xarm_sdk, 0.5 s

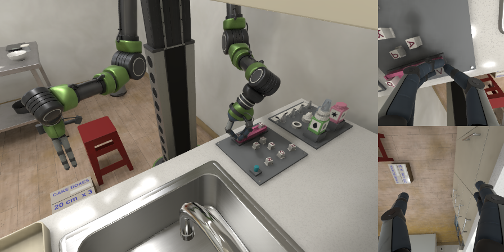R 230 -618 67, 3 -6 -100, 100 6 2, 126, tips 0 -75 146, 12 74 147, -12 74 147. L 485 -35 39, -1 7 -100, -43 -90 -6, 5, tips 0 13 146, 12 -2 144, -12 -15 147. Base. Camera 927 -511 589, -68 39 -62, 53 85 -4
right.set_servo_cartesian([229.9, -617.9, 66.7, 178.6, 3.7, 93.3])
right.set_gripper_position(850)
right.move_thumb(0.0, -74.9, 145.6)
right.move_index(11.5, 73.6, 146.7)
right.move_middle(-11.5, 73.6, 146.7)
left.set_servo_cartesian([484.8, -35.3, 39.2, -176.7, 1.9, -25.1])
left.set_gripper_position(31)
left.move_thumb(0.0, 13.2, 145.6)
left.move_index(11.5, -1.9, 144.0)
left.move_middle(-11.5, -14.9, 147.0)
base.move(0.0, 0.0, 0.0)

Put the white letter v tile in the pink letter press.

right.set_servo_cartesian([229.9, -618.0, 66.7, 178.6, 3.7, 93.3])
left.set_servo_cartesian([484.8, -35.3, 39.8, -176.7, 1.9, -23.1])
left.set_gripper_position(78)
left.move_thumb(0.0, 17.6, 145.7)
left.move_index(11.5, -5.9, 144.5)
left.move_middle(-11.5, -19.5, 147.2)
